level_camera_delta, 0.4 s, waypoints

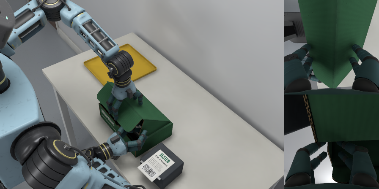R 1 893 676, 83 -5 55, -55 -6 83, 23, tips 19 -20 132, 19 19 131, -19 25 131, -19 -19 131. L -56 846 759, 5 100 4, 80 -6 60, 97, tips 19 56 131, 19 -57 131, -19 -57 131, -19 56 131. Base. Camera 1020, 1 72 70, 100 -1 0

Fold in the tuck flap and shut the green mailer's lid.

R477500457489480518501t500499499i500500500m500496500r500500500 L501501502501500499496t500500501i500504501m500504501 B500500500
